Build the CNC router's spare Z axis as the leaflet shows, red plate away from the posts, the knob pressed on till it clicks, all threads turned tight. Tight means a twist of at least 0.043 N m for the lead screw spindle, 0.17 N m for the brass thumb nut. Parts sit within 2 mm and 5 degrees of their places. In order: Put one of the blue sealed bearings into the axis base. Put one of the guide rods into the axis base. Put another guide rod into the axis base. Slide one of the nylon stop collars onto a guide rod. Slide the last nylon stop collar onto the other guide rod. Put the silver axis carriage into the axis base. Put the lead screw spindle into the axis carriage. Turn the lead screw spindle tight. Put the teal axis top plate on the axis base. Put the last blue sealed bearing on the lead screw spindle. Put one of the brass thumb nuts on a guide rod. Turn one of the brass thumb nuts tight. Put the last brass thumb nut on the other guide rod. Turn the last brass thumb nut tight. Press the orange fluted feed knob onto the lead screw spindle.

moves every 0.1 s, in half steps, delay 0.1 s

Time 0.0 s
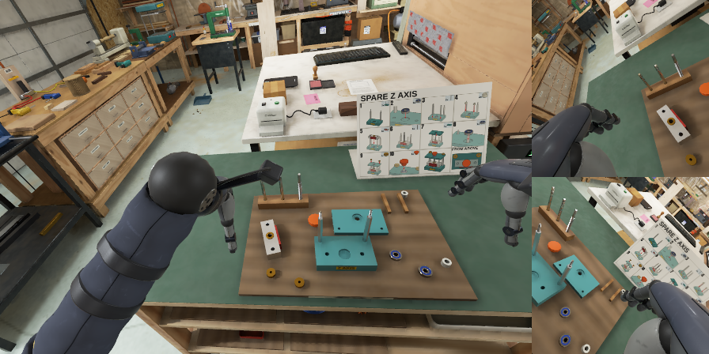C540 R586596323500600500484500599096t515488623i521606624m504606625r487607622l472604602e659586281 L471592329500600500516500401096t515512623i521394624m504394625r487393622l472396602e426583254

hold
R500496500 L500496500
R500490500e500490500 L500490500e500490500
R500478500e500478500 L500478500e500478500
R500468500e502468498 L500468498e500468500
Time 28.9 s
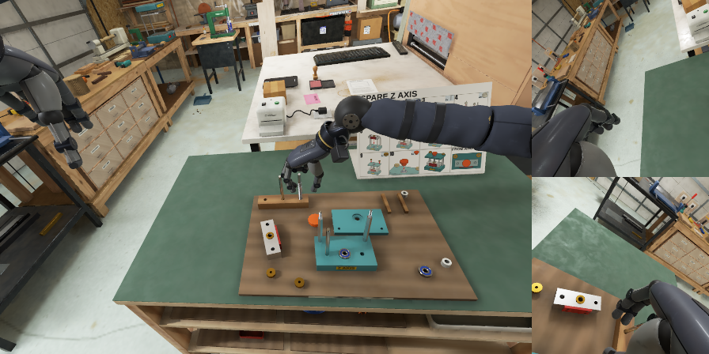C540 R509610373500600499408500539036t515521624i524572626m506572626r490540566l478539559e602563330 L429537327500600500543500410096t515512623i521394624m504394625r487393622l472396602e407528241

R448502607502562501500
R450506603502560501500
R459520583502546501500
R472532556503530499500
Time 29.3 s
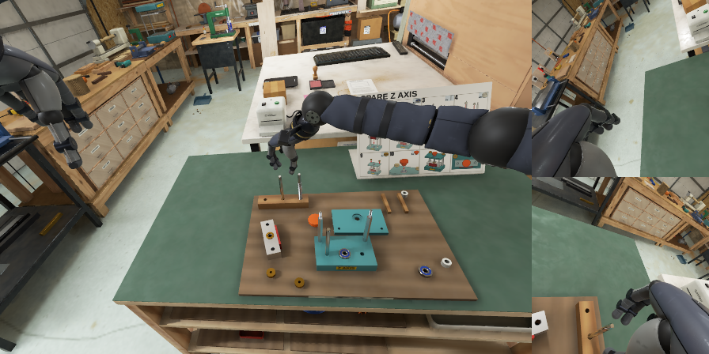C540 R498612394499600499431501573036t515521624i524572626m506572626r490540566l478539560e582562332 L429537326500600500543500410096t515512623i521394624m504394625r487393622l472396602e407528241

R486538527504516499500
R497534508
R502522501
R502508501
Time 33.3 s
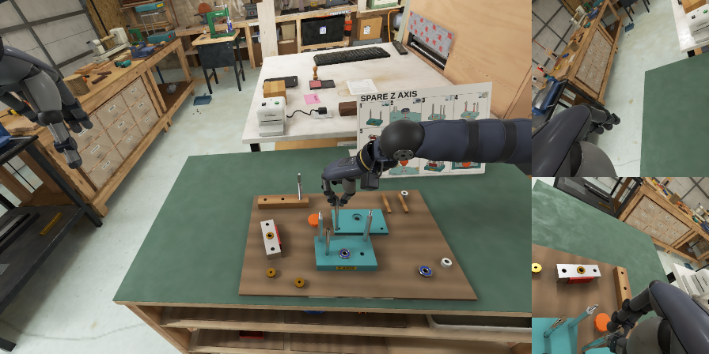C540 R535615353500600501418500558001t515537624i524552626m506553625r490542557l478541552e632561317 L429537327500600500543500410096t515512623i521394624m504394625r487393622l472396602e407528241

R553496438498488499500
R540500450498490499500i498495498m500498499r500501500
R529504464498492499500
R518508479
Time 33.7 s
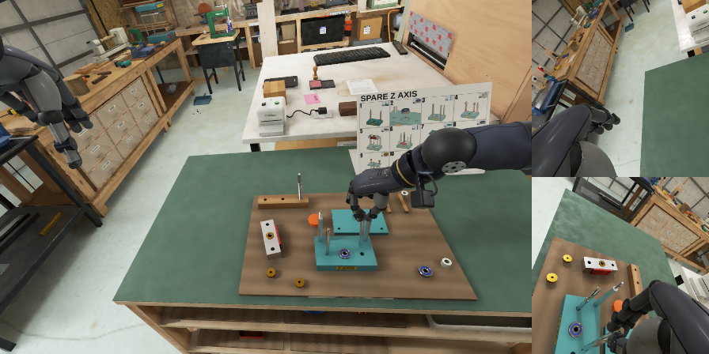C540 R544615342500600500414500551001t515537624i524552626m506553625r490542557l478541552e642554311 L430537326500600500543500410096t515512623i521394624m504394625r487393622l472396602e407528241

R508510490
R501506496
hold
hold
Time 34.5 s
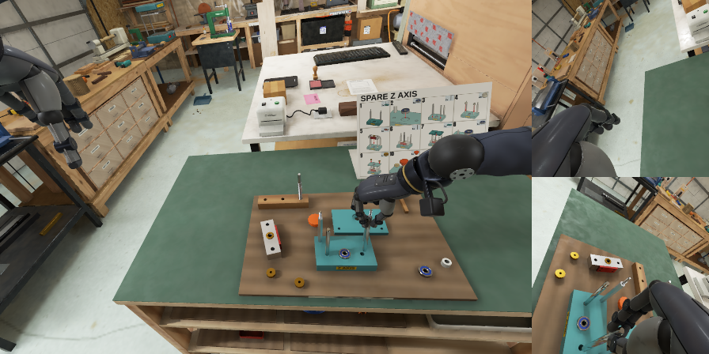C540 R545617341500600500414500551001t515537624i524552626m506553625r490543558l478541552e642555310 L430537326500600500543500410096t515512623i521394624m504394625r487393622l472396602e407528241

R497506501
R498504499
hold
hold
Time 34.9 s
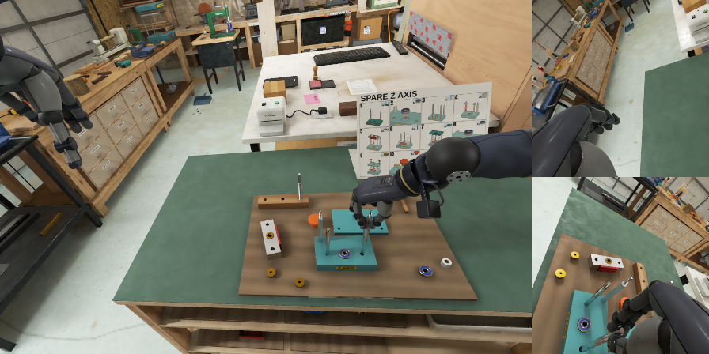C540 R544618341500600500414500551001t515537624i524552626m506553625r490543558l478541552e642555311 L429537327500600500543500410096t515512623i521394624m504394625r487393622l472396602e407528241

hold
R500500500
R500502500
R502506501
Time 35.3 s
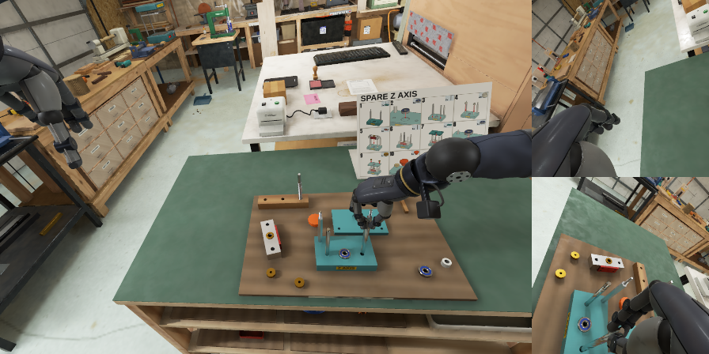C540 R544618341500600500414500551001t515537624i524552626m506553625r490543558l478541552e642556310 L429537326500600500543500410096t515512623i521394624m504394625r487393622l472396602e407528241

R502506501
R500504500
R500504500
R500504500
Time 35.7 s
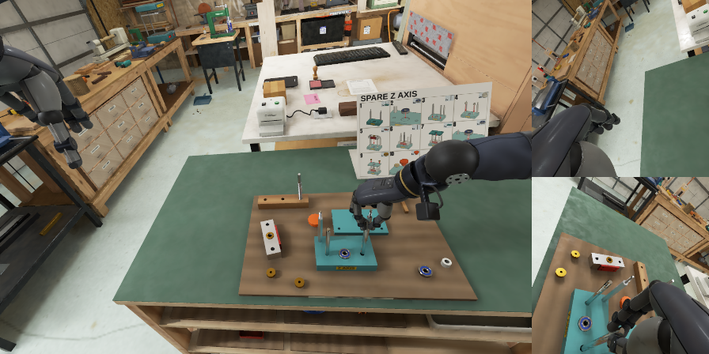C540 R544620341500600500414500551001t515537624i524552626m506553625r490543558l478541552e642556310 L430537326500600500543500410096t515512623i521394624m504394625r487393622l472396602e407528241

R500504500
R500504500
R500504500
R500504500
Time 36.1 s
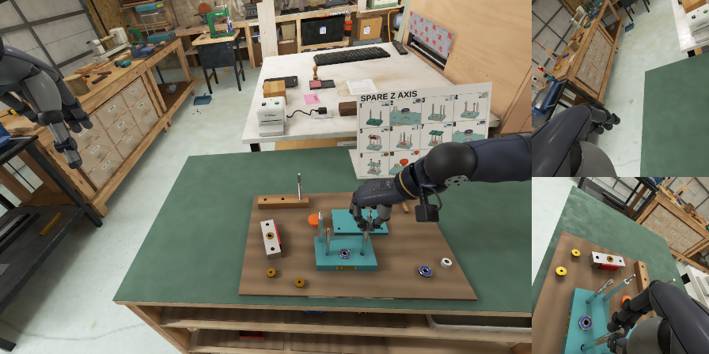C540 R544621341500600500414500551001t515537624i524552626m506553625r490543558l478541552e642556310 L429537326500600500543500410096t515512623i521394624m504394625r487393622l472396602e407528241

R503506499
R505508498
R507510498
R504510499
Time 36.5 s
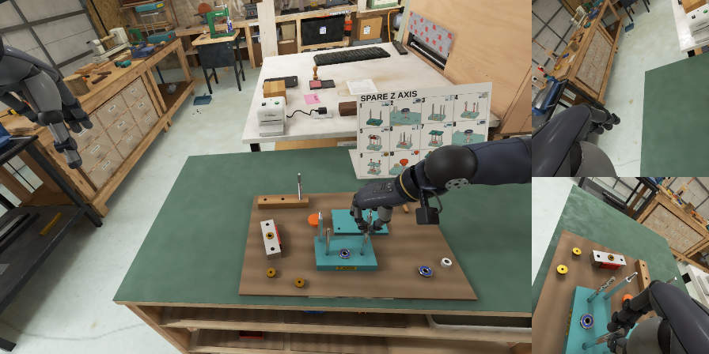C540 R545623341500600500414500551001t515537624i524552625m506553625r490543558l478541552e642557310 L429537326500600500543500410096t515512623i521394624m504394625r487393622l472396602e407528241

R503510499
R500510500
R500510500
R500508500t500507498
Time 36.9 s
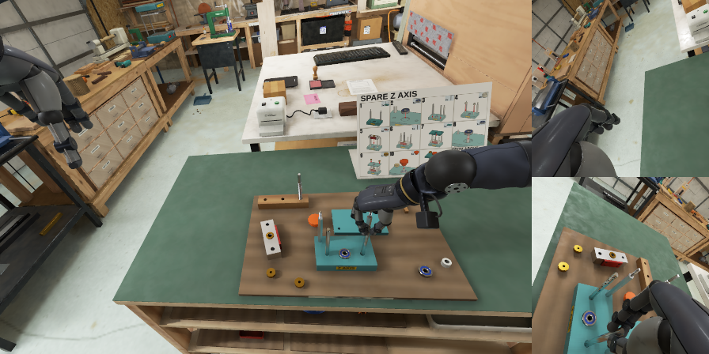C540 R545625341500600500414500551001t515537624i524552625m506553625r490543558l478541552e642557309 L429537326500600500543500410096t515512623i521394624m504394625r487393622l472396602e407528241

hold
R500502500
hold
hold
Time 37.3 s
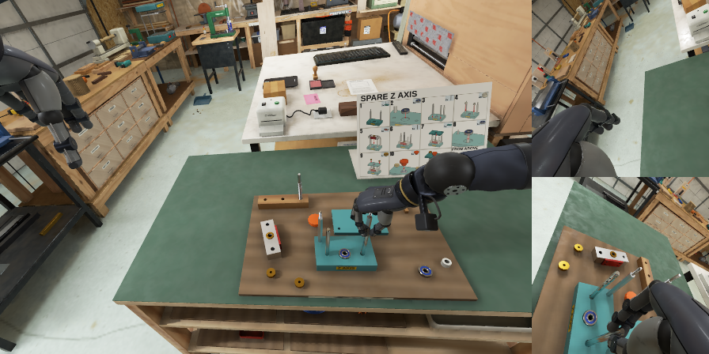C540 R545626341500600500414500551001t515537624i524552625m506553625r490543558l478541552e642558309 L429537326500600500543500410096t515512623i521394624m504394625r487393622l472396602e407528241

R501498498t500505499i499497499m500498500
R501496498t500501500i500499500m500499500
R500490500t500499500i500501500m500501500
R500484500t500498500i500502500m500502500
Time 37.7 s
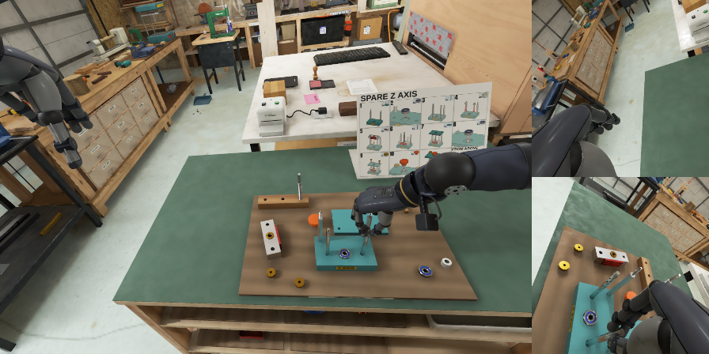C540 R545625341500600500414500551002t515536625i524553626m506554626r490543558l478541552e642557309 L429537327500600500543500410096t515512623i521394624m504394625r487393622l472396602e407528241

R500476500t500497500i500504500m500504500
R500472500t500496500i500505500m500506500
R500482500t500492500i500511500m500510500r500500503l500499504
Rt500495500r500498506l500499503
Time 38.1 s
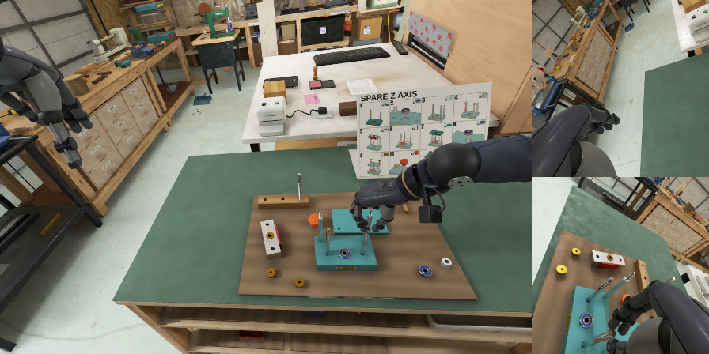C540 R545620341500600500414500551014t514531625i524559626m506560626r490543558l478541553e643555310 L429537326500600500543500410096t515512623i521394624m504394625r487393622l472396602e407528241

Rl501498505
R500500500r500500503
Rr500500502l501499503
Rr500500502
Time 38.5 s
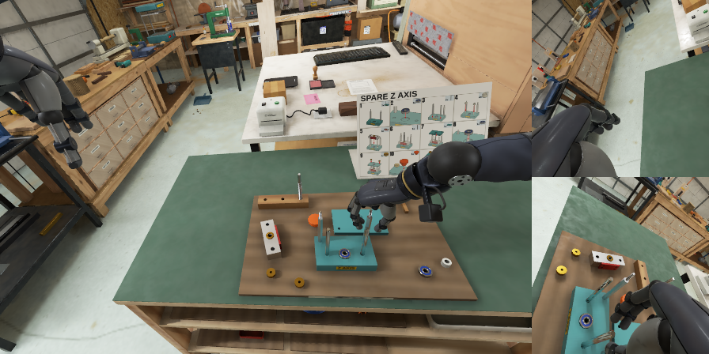C540 R545620341500600500414500551023t514528625i524566626m506565626r490541564l479539558e643555310 L429537326500600500543500410096t515512623i521394624m504394625r487393622l472396602e407528241

hold
Rt500496501i499506501m500496497l500500501
Rt500484502i498519502m499485485
Rt500470501i497532501m499479468
Rt501466497i494532497m500483457r500499501
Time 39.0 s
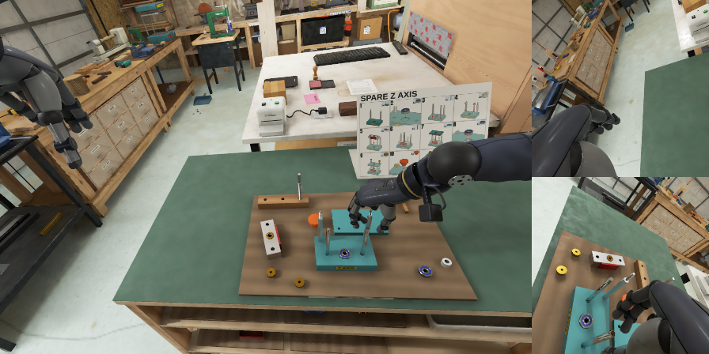C540 R545620341500600500414500551040t514513627i522585628m505550609r490541565l479539559e643555310 L429537326500600500543500410096t515512623i521394624m504394625r487393622l472396602e407528241

Rt501475496i494521495m501493469
Ri495509497m501500482
Rm501501493
hold
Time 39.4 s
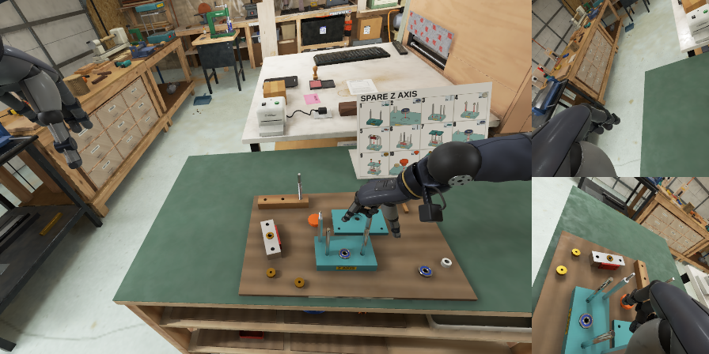C540 R545620341500600500414500551070t515488623i516604624m506544576r490540566l479539559e643555310 L429537326500600500543500410096t515512623i521394624m504394625r487393622l472396602e407528241

hold
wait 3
Re499508496
Re501522485
Re500530481
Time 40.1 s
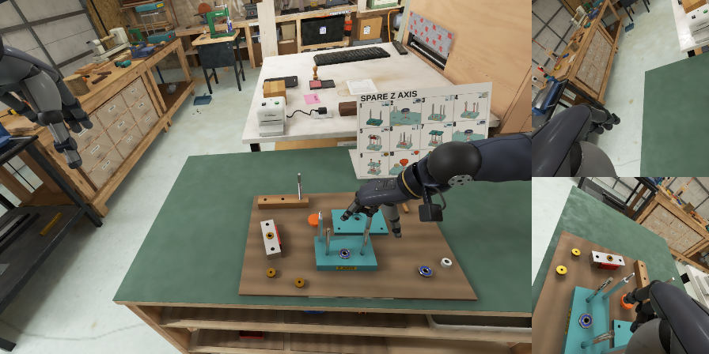C540 R545620341500600500414500551071t515488623i515605624m507544574r490540566l479539559e643558308 L429537326500600500543500410096t515512623i521394624m504394625r487393622l472396602e407528241

Re499532478
Re496536475
Re494538475
hold
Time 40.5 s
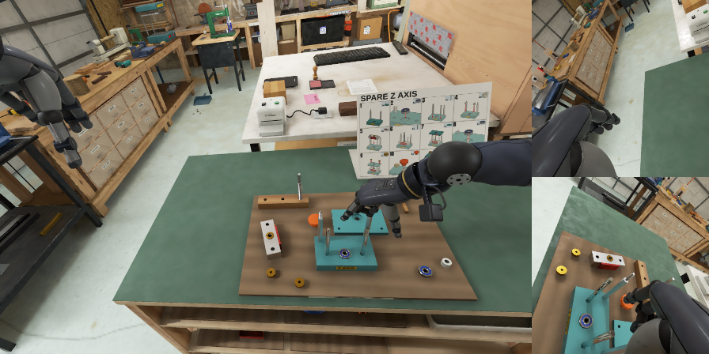C540 R545620341500600499414500551071t515488623i515605624m507544574r490540566l479539559e642565303 L430537326500600500543500410096t515512623i521394624m504394625r487393622l472396602e407528241

hold
hold
hold
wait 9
R513488513499508502500t500508501i500497501
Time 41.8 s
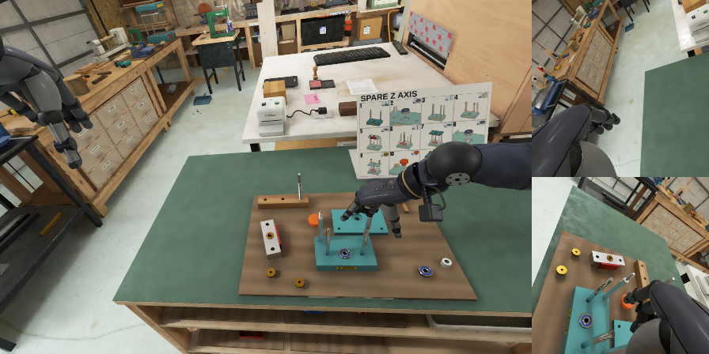C540 R545620341500600500414500551071t515488623i515605624m507544574r490540566l479539559e642566303 L429537326500600500543500410096t515512623i521394624m504394625r487393622l472396602e407528241

R527472526498516506500t500517501i500489501
R539460539497522508500i500488501
R550452551497528509500t500513500i500488500
R561450563494534511500t500514500i500489500
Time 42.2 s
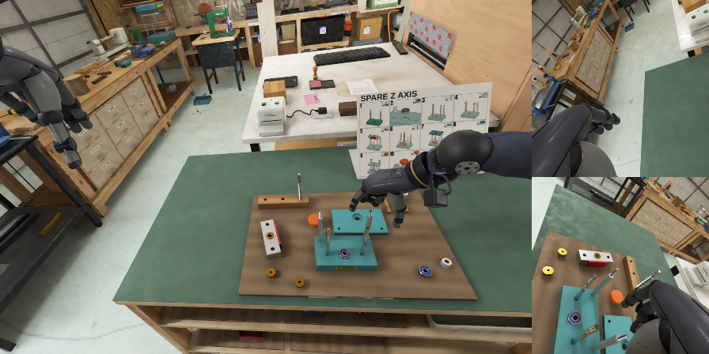C540 R551614347496600499421498562050t515504624i515593625m507544574r490540566l479539559e648558302 L429537326500600500543500410096t515512623i521394624m504394625r487393622l472396602e407528241

R568454572494536511500t500515500i500488500
R575464577494538511500t500514500i500488500
R578478580494540513500t500503500i500488500
R578496580494540513500t500501500i500495500
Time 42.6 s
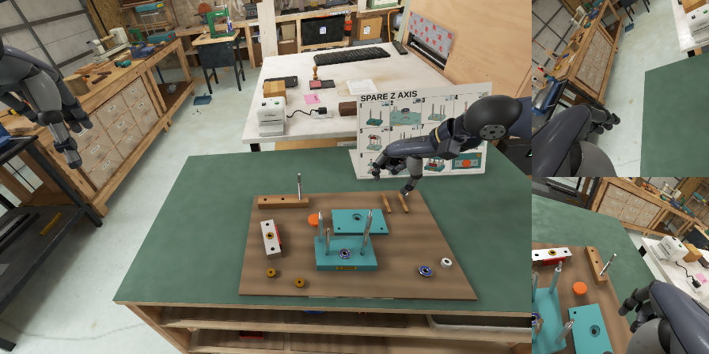C540 R566605363487599496442495581026t515520624i515579625m507544574r490540566l479539559e654545300 L429537326500600500543500410096t515512623i521394624m504394625r487393622l472396602e407528241

R577516577495540513500t500501500i500495500
R570540573495540513500
R565564565494542511500t499500500
R555582555494540511500t500505499i500494499m500500498r500500498l500500499
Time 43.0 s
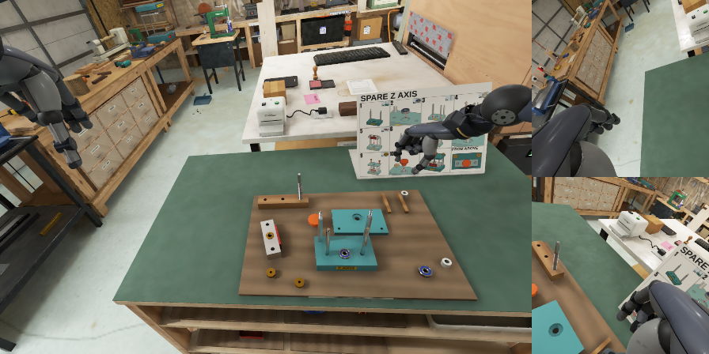C540 R582610379475597497469495595022t515521624i516572625m507544574r490540566l479539559e654548299 L430537326500600500543500410096t515512623i521394624m504394625r487393622l472396602e407528241

R545592547496540511500t500501500i500498500m499500500r500500499l500500501
R541598542496538511500t500505499i500495499m500500499r500500499l500500499
R539598539496536511500t500499500i500502500m500500501r500500501l500500501
R533588533495532509500i499502500
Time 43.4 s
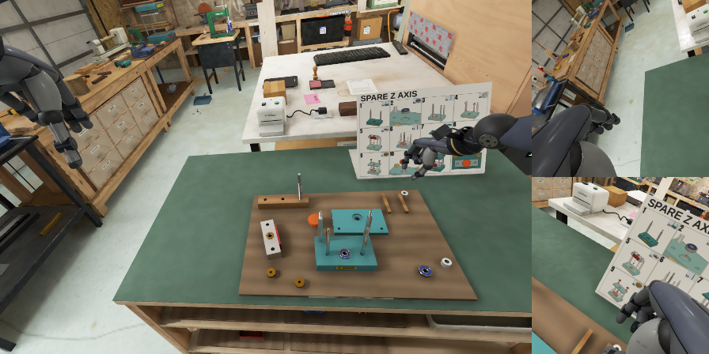C540 R592629390466594502498497600017t515524624i516568625m506543573r490540565l478539559e647563299 L430537326500600500543500410096t515512623i521394624m504394625r487393622l472396602e407528241

R523574525496526505500t500498501
R512554515499516502500
R504538506
R502520501l501500500
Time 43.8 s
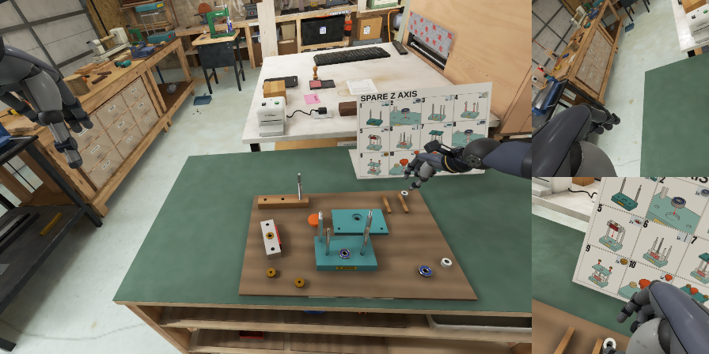C540 R596644395463593505514500599020t515522624i515571625m506544574r490540566l478539560e641571299 L430537327500600500543500410096t515512623i521394624m504394625r487393622l472396602e407528241

R498506499500500500500
R498500499
hold
R500502500
R498514499
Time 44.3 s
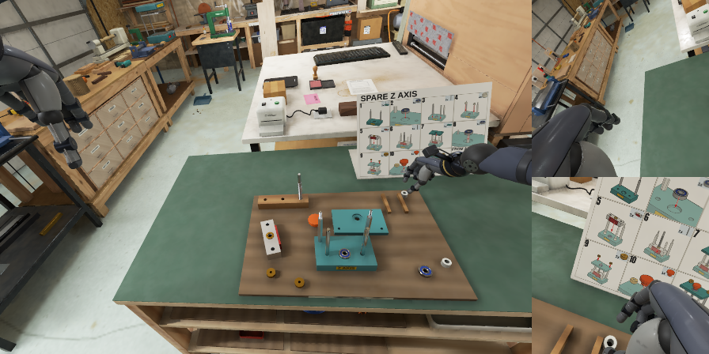C540 R597645395463593505514500599020t515522625i515571625m506544574r490540566l479539560e640572299 L430537326500600500543500410096t515512623i521394624m504394625r487393622l472396602e407528241

R499528497
R499534497
R498532499
R500524500
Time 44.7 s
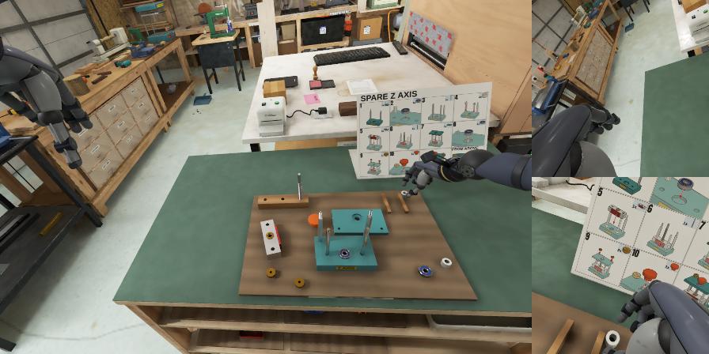C540 R596651394463593505514500599020t515522625i515571625m506544574r490540566l479539560e637575299 L430537326500600500543500410096t515512623i521394624m504394625r487393622l472396602e407528241

R500518500
R500510500
hold
hold
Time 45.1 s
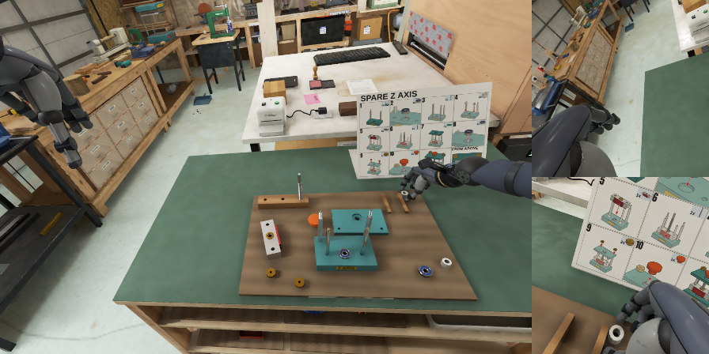C540 R596654394463593505514500599020t515522625i515571625m506544574r490540566l479539560e636576299 L429537326500600500543500410096t515512623i521394624m504394625r487393622l472396602e407528241

hold
Rt499506500i500496500
hold
Ri500496500
R500500500t500506499i500496500
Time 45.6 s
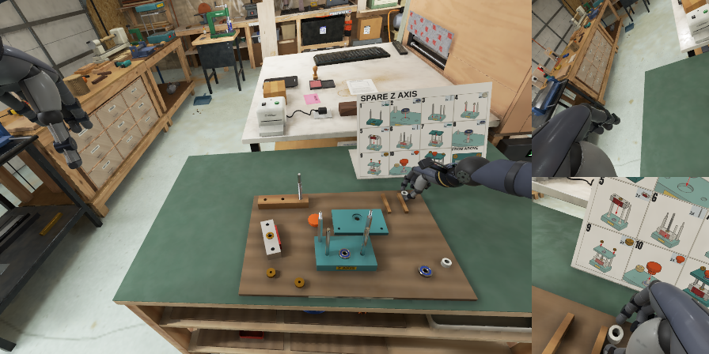C540 R596654394463593505514500599014t515526625i515568625m506543574r490540566l479539560e636576299 L429537326500600500543500410096t515512623i521394624m504394625r487393622l472396602e407528241

Rt500506499i500496500
Rt500505500i500495500
Ri500495500
Rt500498500i500497500
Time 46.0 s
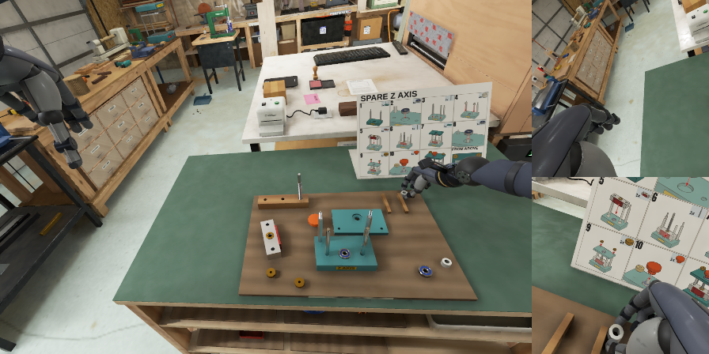C540 R596654395463593505514500599007t515531625i515564626m506543574r490540566l479539560e636576299 L430537327500600500543500410096t515512623i521394624m504394625r487393622l472396602e407528241

Rt500503499i500496499r500500499l500500499
Rt501508497i501493497m500500497r500500497l500500497
Rt501507498i501496498
Rt500504499i500499499m500500497r500500497l501500497
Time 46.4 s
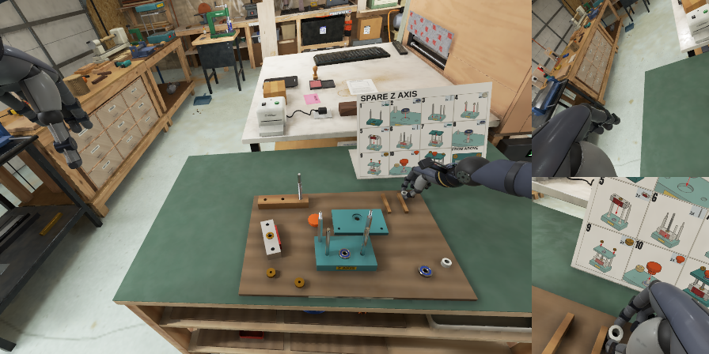C540 R596654395463593505514500599006t515532624i515562625m506544572r490540564l479539557e636576299 L429537326500600500543500410096t515512623i521394624m504394625r487393622l472396602e407528241

Ri500498500m500500497r500501497l500501498
Rt500502500m500500497
Rl500501499
Rt501503499i501496499
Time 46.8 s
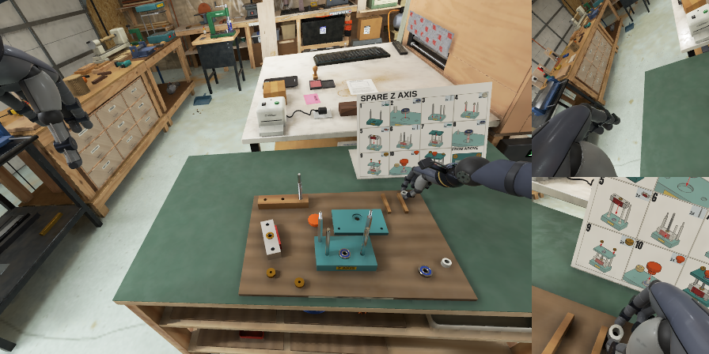C540 R596654395463593505514500599007t515531624i515563625m507544569r490541561l479540555e636576299 L429537326500600500543500410096t515512623i521394624m504394625r487393622l472396602e407528241

hold
hold
hold
hold
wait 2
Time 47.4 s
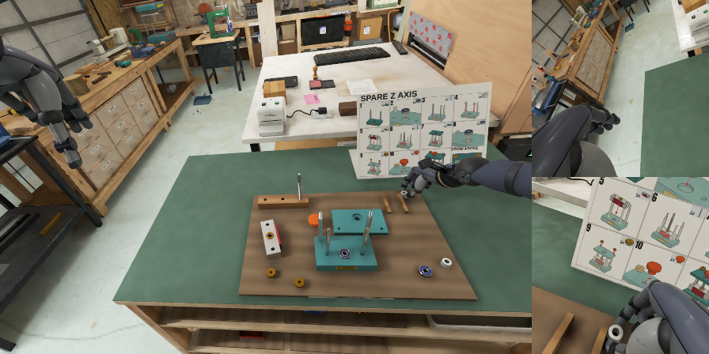C540 R596654395463593505514500599007t515531624i516562625m507544568r490541561l479540555e636576299 L429537326500600500543500410096t515512623i521394624m504394625r487393622l472396602e407528241

R499488497
R495474496500502500500
R485460488500506500500
R473450480500508500500
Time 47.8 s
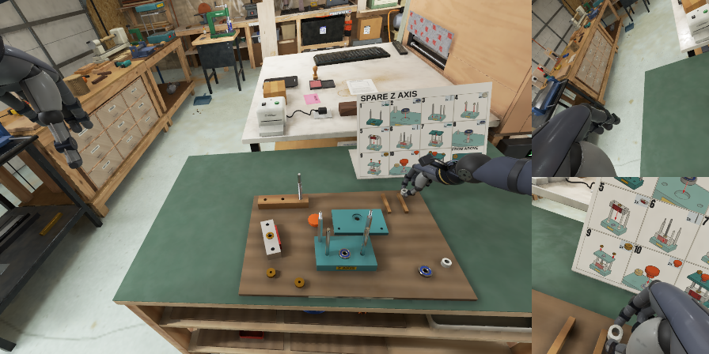C540 R595649393463593506516500599007t515531624i516562625m507544568r490541561l479540555e638575297 L430537327500600500543500410096t515512623i521394624m504394625r487393622l472396602e407528241

R463436472500512500500
R454424467500514500500t500505499i500496499
R449418463500514500500t500506499i500495499m500500499r500501499l500500499
R448418461500516500500i500494499m500500498
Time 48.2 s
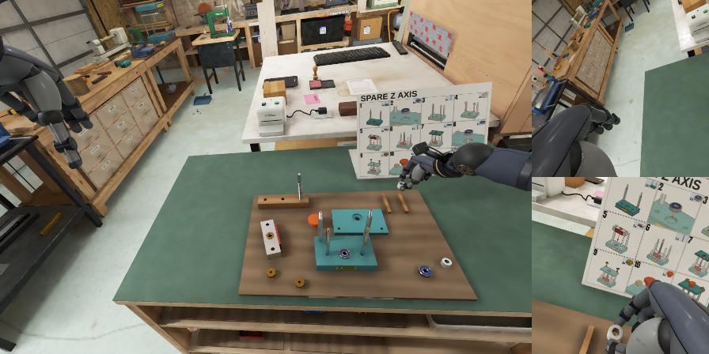C540 R586634387464593510526499597006t515532624i515562625m507544568r490541561l479540555e641576292 L429537326500600500543500410096t515512623i521394624m504394625r487393622l472396602e407528241

R442422459500516500500t501507498i501493498r500501498l500500498
R435430454497516501500t501508498i501492498m500500497r499501498l500501498
R428444450497516501500r499501497
R420460445498516499500m500501497l500501498
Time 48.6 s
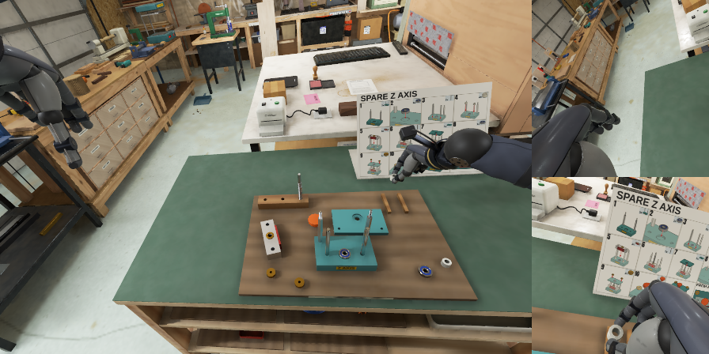C540 R573618377465593515538500593006t515532624i515562625m507544565r490542558l478541553e638580290 L430537326500600500543500410096t515512623i521394624m504394625r487393622l472396602e407528241

R415476441500516500500r500501498e441546505
R411488438500516500500e434548503
R411496438498516499500e423548501
R411500438498514499500e416548499
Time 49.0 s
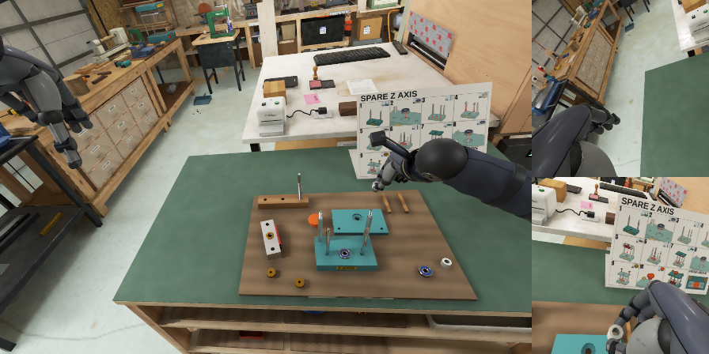C540 R554615364468593519549499587006t515532624i515562626m507545563r490543556l478542551e624591290 L430537326500600500543500410096t515512623i521394624m504394625r487393622l472396602e407527241

R411502438500514500500t501506499i501493498e413544495
R413502438500516500500t501504500i501496499m500500501r500499501l501500501e410538492
R415500441500516500500t501503499m500499502r500499502l501499502e410532492
R420500445498514499500m500499503r500499503
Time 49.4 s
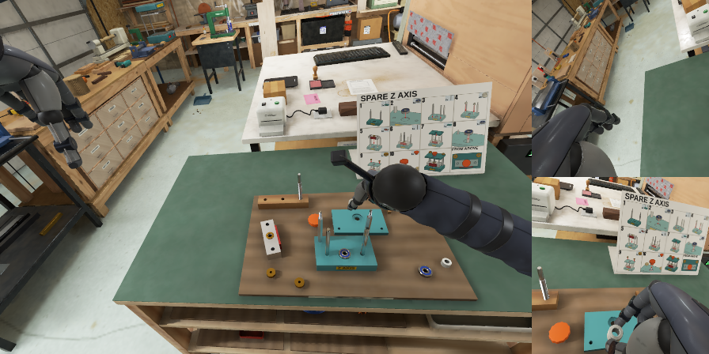C540 R536615351470593523559499580007t516532625i516562626m507544564r490542557l479541552e605599289 L429537326500600500543500410096t515512623i521394624m504394625r487393622l472396602e407527241

R433502454498512499500t500504499i500496499m500499503l500499502
R447504463499508502500
R465510473499504502500
R482512485500502500500
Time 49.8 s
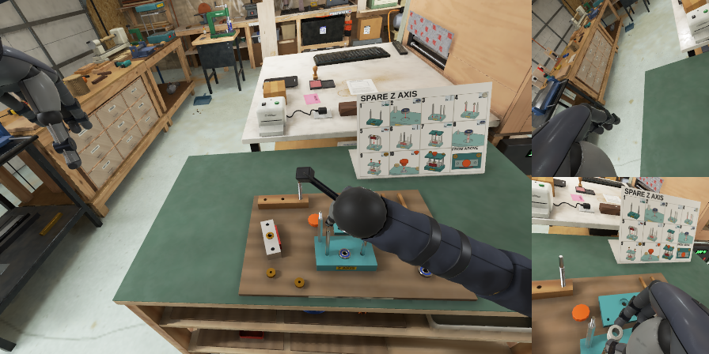C540 R524616343471593524565500576006t515531624i515562626m507543567r490542559l478540554e592602286 L429537326500600500543500410096t515512623i521394624m504394625r487393622l472396602e407528241

R494510494
hold
hold
hold
R502502501
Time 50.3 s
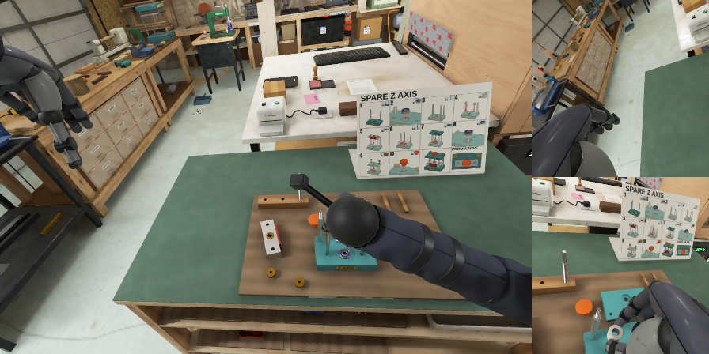C540 R523617342472593525565500576006t515531624i515562626m507543567r490542559l478540554e591603285 L429537326500600500543500410096t515512623i521394624m504394625r487393622l472396602e407528241

R502506501
R502508501498502499500
R500510500
R500508500
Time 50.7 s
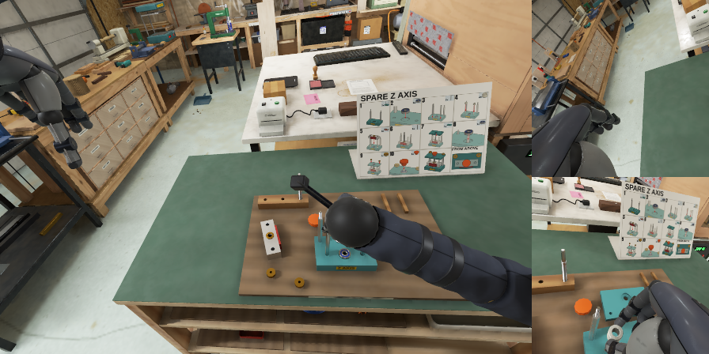C540 R523619342472593524566500575006t515531624i515562626m507543567r490542559l478540554e591603285 L430537326500600500543500410096t515512623i521394624m504394625r487393622l472396602e407528241

R500506500
R500506500
hold
R501506498
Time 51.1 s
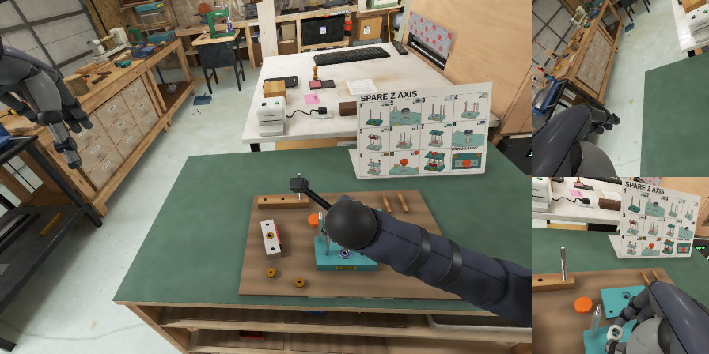C540 R523620342472593524566500575006t515531624i515562626m507543567r490542559l478540554e591603284 L429537326500600500543500410096t515512623i521394624m504394625r487393622l472396602e407528241

R500508500e508498503
R500508500
hold
hold
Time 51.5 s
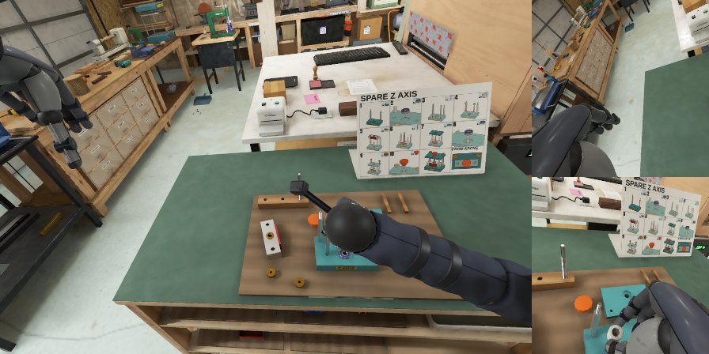C540 R523622342472593524566500576006t515531624i515562626m507543567r490542559l478540554e592603285 L429537326500600500543500410096t515512623i521394624m504394625r487393622l472396602e407527241

hold
R500508500
R500520500
R502532501
R502540501
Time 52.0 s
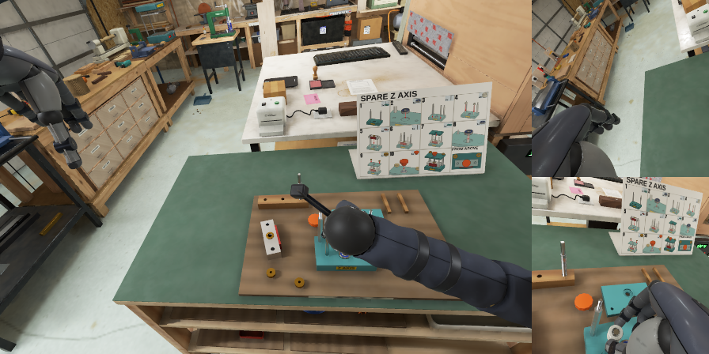C540 R523625342472593524566500576006t515531624i515562626m507543567r490542559l478540554e592603283 L429537326500600500543500410096t515512623i521394624m504394625r487393622l472396602e407527241

R501550498
R501558498
R500558500e510502491
R500556500e508502494
